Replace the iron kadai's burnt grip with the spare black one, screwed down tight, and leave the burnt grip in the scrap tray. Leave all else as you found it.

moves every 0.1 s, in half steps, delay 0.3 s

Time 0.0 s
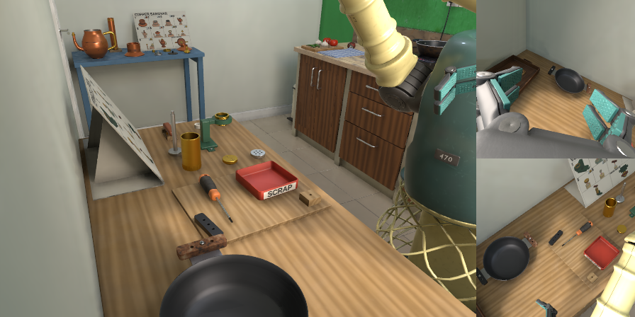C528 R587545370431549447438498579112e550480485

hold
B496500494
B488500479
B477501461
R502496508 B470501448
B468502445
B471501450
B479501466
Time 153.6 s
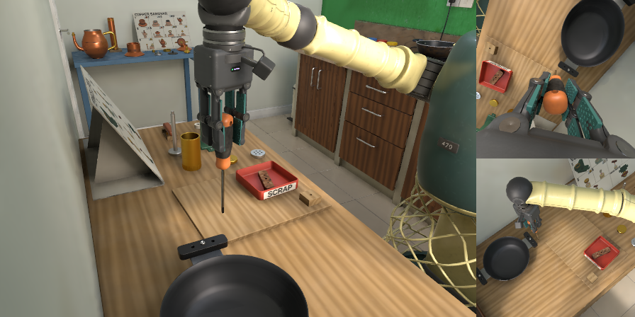C528 R497561391498600500423498437031e537531502

R589502587501528498500
R589504587501528498500
R589508587499528498500
R584516584499526498500e504500586
R572524571501520498500e501510570
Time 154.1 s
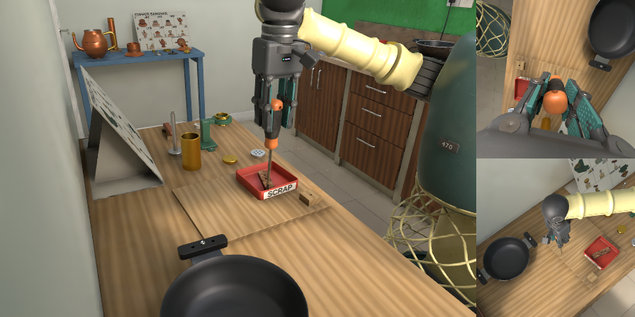C528 R520562414498600500409498459031e534528532

R558534556501516498500
R546542545501514498500
R543544540501512498500
R534540532501508498500
R524534524499504498500
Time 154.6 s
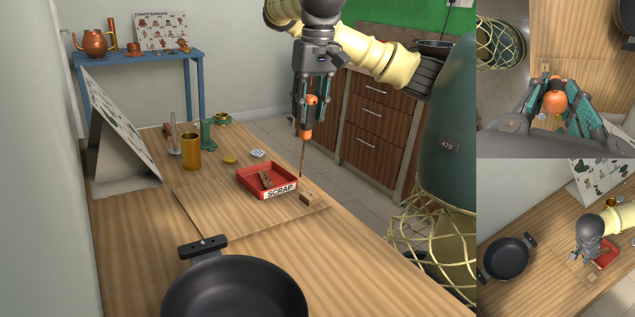C528 R539566433499600500403498477031e535528553

R513520515
R506506507500502500500
hold
hold
hold
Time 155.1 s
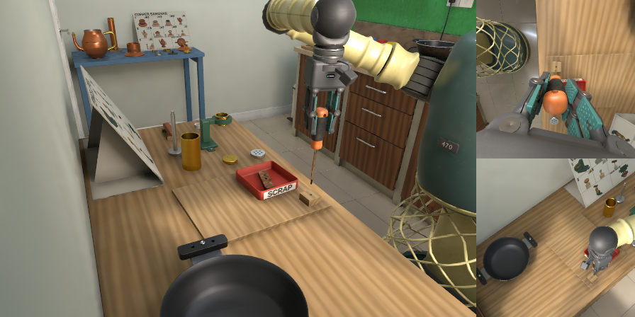C528 R548577442500600500401500484031e535531561

hold
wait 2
R501502498
R501506496
R501508496
R501508496
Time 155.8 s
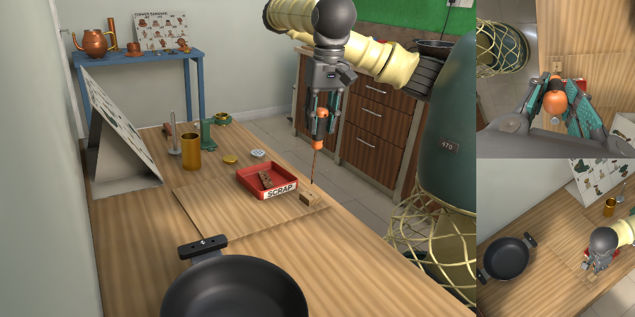C528 R548577442500600500401500485031e535531561

R503508495
R503508495
R501508496
R501508496
R501508496
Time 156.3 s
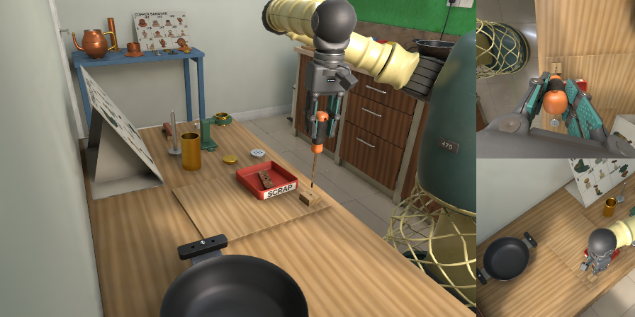C528 R549579441500600500401500485031e535531560

R501508496
R501508498
R502510499
R500510500
R500510500
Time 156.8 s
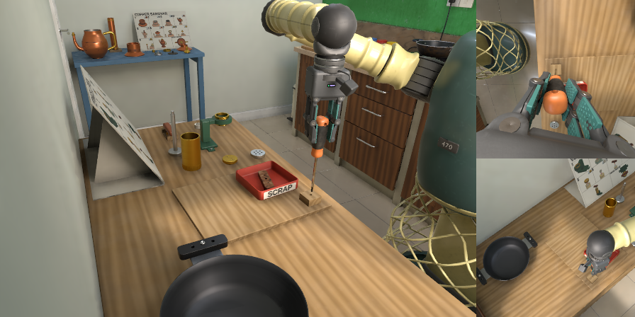C528 R549581440500600500401500485031e534532559

R500510500
R502510499
R502510499
R501510498
R502510499e494516500
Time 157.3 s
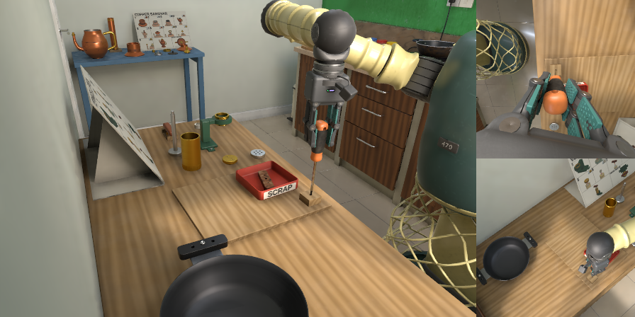C528 R549584440499600500401499485031e534533559

R502510499e494518500
R498510501499500496500e498510501
R498508501
R500506500
R502502499
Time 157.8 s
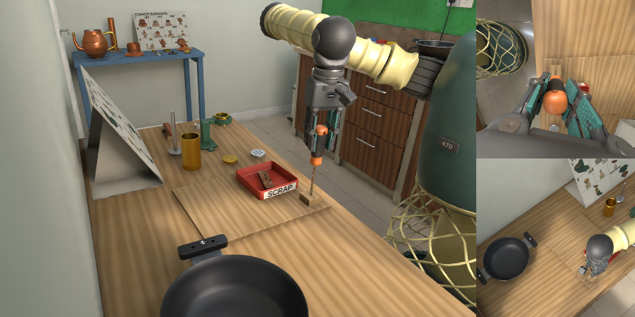C528 R549587440499600500401499485031e533535559

hold
hold
R502500499500500500519
hold
hold
hold
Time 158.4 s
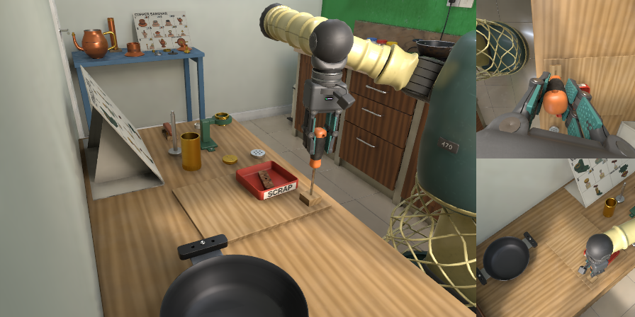C528 R548588440500600500401500485031e533536559

R500500500495500497500
R500502500482498497500
R499506504467496493500
R498508507452494491500
R496508507443494489500
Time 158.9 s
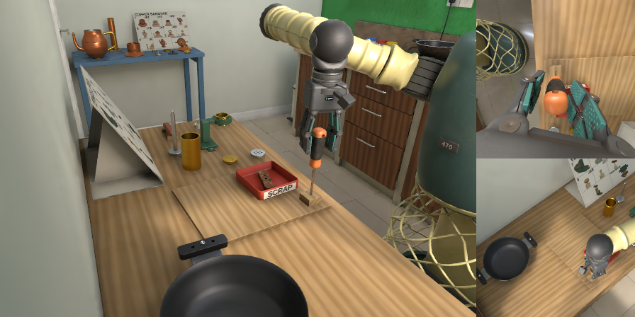C528 R548588440500600499401500485050e533536560

R496510507440494488500e522592621
R496510507440496486500e529598617
R496508507440496486500e536598610
R498506509438494486500
R498508509437492485500
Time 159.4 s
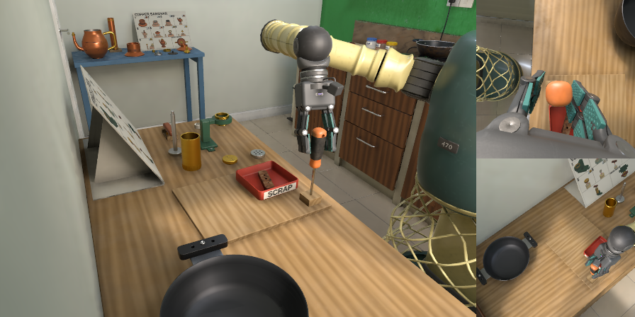C528 R548590441507593463402500481050e536553584

R498506507444494485500
R497504505455496488500
R499502504471498492500
R499502502484500496500
R499500498494500500460
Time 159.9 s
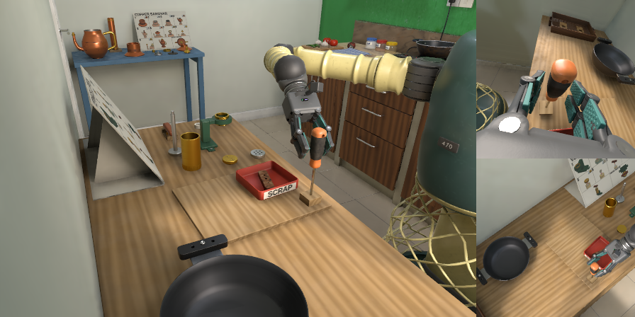C528 R547592443521555419403500475050e547576608

R499500498500500500460
R502500499500500500460
R502500499500500500467
hold
hold
